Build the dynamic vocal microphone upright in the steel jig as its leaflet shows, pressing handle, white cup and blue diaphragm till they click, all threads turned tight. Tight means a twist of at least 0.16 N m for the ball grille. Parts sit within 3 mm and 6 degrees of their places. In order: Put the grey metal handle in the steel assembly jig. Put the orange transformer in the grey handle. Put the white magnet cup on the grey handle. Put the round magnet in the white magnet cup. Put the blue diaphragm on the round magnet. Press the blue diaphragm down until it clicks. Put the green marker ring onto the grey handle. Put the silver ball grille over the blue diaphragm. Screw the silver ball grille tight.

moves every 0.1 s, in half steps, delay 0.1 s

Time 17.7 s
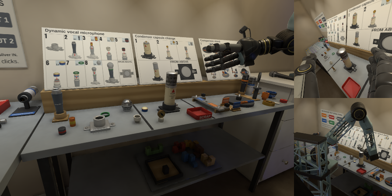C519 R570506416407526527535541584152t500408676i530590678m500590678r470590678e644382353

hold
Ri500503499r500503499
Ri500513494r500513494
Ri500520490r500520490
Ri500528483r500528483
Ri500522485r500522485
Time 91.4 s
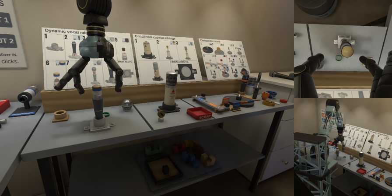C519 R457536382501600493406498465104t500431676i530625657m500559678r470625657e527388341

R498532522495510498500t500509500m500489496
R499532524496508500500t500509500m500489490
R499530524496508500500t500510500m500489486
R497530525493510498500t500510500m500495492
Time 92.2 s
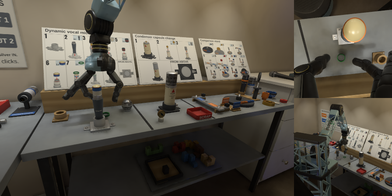C519 R456549392502599485403499477061t500452674i530625657m500536663r470625657e522401353

R499532524495510498500t500507497i500498501m500497499r500499501
R498532522495508498500t500496505i500499500m500500499r500501500
R498532522495508498500t500498501m500501500
R498528522496508500500t500501494i500502499m500501500
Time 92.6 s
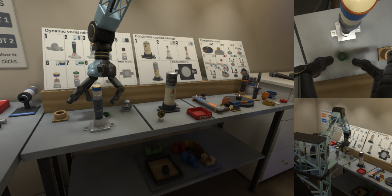C519 R455556397503598481401499484049t500461665i530623658m500534661r470625657e520409358

R500520515497506499500t500504497i500500501m500495499r500498502
Rt500501497i500500501m500501500r500500499
R500500500t500501497m500501500
Rt500500497r500502498
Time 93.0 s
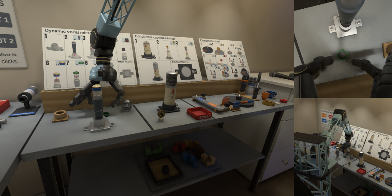C519 R455560400503598478401500488047t500462663i530625657m500533661r470623658e519414361

Ri500501499r500503497
Ri500502498r500503497
R500500500t500500499r500505496
R499506498
R501510497500498500500r500505496
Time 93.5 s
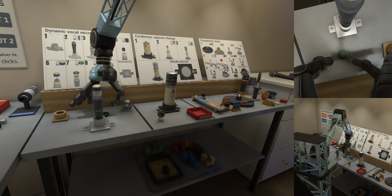C519 R455560400503598478401500488049t500462659i530623659m500535661r470620661e519414361

R501512497i500503497
R501510497
R501512497500498500500
R500512496
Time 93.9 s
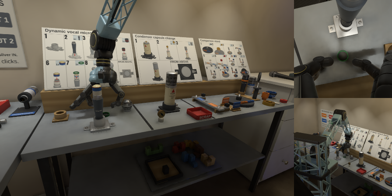C519 R455562400503598478401500487049t500463658i530623659m500535661r470625657e519415362

R501512497
R501512497500498500500e492506497
R501512497
R499512496
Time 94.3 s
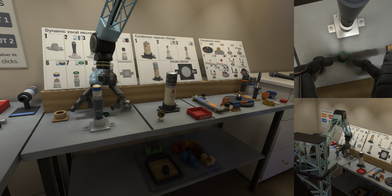C519 R455565399503598478401500486049t500463658i530622659m500535661r470625657e518417362

R501510497500498500500
R502510499
R500510500
R500512500
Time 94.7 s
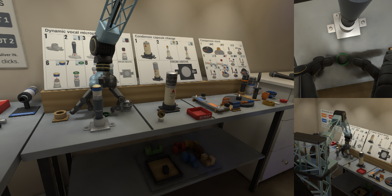C519 R455567398504598478401500485049t500463658i530622659m500535661r470625657e517418362

R500510500
R500508500
R500508500
R500508500
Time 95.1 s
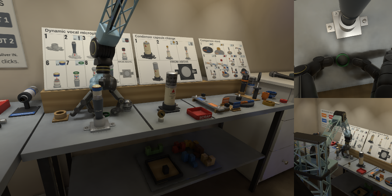C519 R455569399504598478401500485049t500463658i530622659m500535661r470625657e516420362

R500506500
R500500500
hold
hold
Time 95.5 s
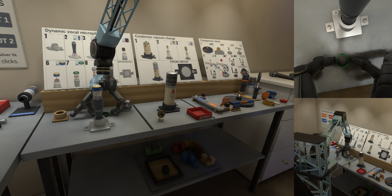C519 R455570399503598478401500485049t500463658i530622659m500535661r470625656e516420363

R502500499
hold
Rr500499501
R500500500500500500500
hold
Rt500502500i500502498m500498499
Rt500505500m500495499
hold
Rm500495500
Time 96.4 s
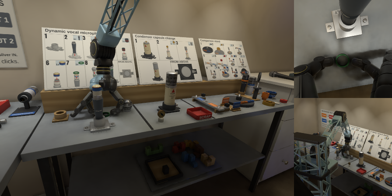C519 R455570398503598479401500485044t500465658i530622660m500532660r470625657e516420363

Rt500503500m500495500
Rt500506500m500495500
Rm500495500
Rt500501500m500495500
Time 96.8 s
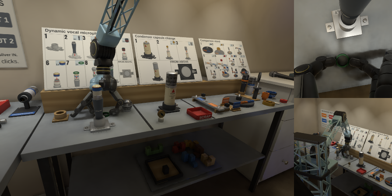C519 R455570398503598478401500485034t500470658i530621660m500527660r470625657e516420363

Rt500500499m500497499
Rt500501498i500500499m500495497r500497503
R502500499i500498502r500494505
R500496500t500504499i500497503m500495498r500493506
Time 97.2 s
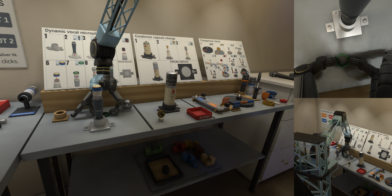C519 R455570398503598479401500485032t500470658i530619662m500525660r470624658e516420363

R500492500i500498501r500494505
R502486499t500504499i500498502m500495499r500495504
R502480499t500504498i500495503m500493498r500495504
R500470500t500505498i500492505m500492497r500496503
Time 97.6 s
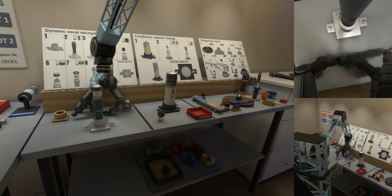C519 R455568398503598479401500485031t500470658i530616664m500525660r470615665e517418362

R500470500i500492505r500497502
R500480500i500492505r500497502
Ri500492505r500498501
Ri500492505
